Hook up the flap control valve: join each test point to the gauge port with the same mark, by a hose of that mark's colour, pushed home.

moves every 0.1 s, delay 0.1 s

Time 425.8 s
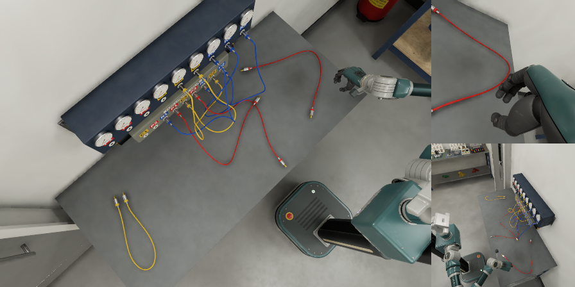C577 R638799385488599500465496594024t515527624i523566625m506566625r490540566l479539560e734748345

R523495520501505499500
R517496515501503499500
R509498508500502500500
R503499502500501500500
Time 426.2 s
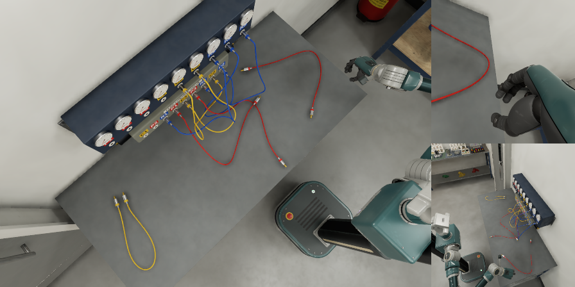C577 R648797394489599502473496596024t515527624i523566625m506566625r490540566l479539560e739750341

hold
hold
hold
B500501500
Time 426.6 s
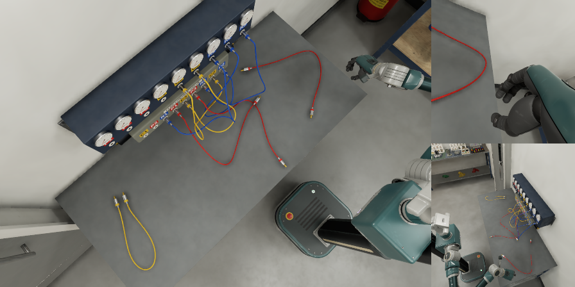C577 R649796395489599501474496596024t515527624i523566625m506566625r490540566l479539560e739751340

B503506500
B508515500
B515527500
B521539500
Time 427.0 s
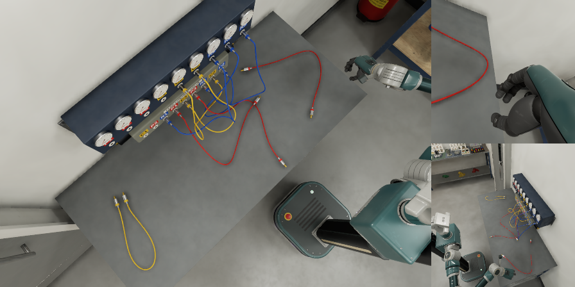C577 R646797394488599501474496597024t515527624i523566625m506566625r490540566l479539560e737750340

B526549500
B529555500
B531559500
B533561500
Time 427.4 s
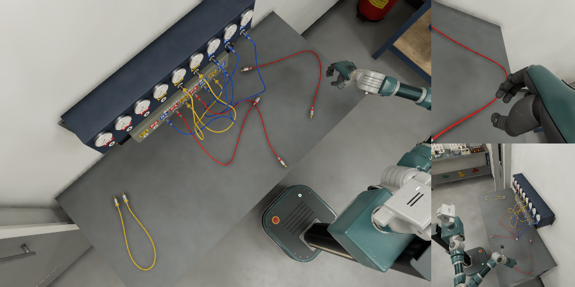C577 R623796388489599502474495596024t515527624i523566625m506566625r490540566l479539560e717750335

B533561500
B531559500
B528554500
B525547500
